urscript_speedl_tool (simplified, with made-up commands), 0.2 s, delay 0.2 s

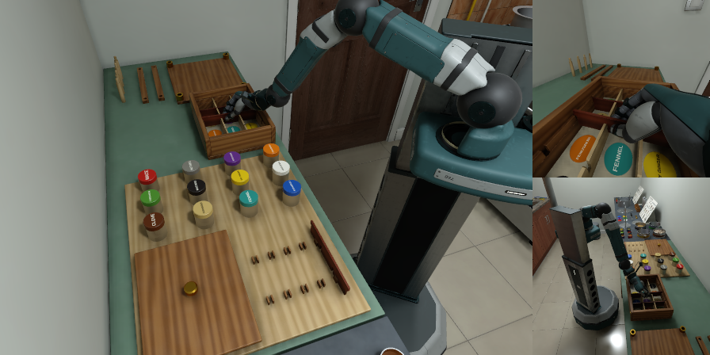R -132 712 1049, -66 75 -10, -23 -8 97, 2, tips 15 36 124, 24 53 125, 6 54 125. Base. Camera 767, 0 70 72, 100 -1 0

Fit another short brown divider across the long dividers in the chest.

speedl(in_tool([-0.016, -0.002, 0.021, 0.00, 0.00, 0.00]), a=5)
rq_move(254)
set_thumb([0.000, 0.000, 0.000])
set_index([0.000, 0.000, 0.000])
set_middle([0.000, 0.000, 0.000])
set_base([0.000, 0.000, 0.00])
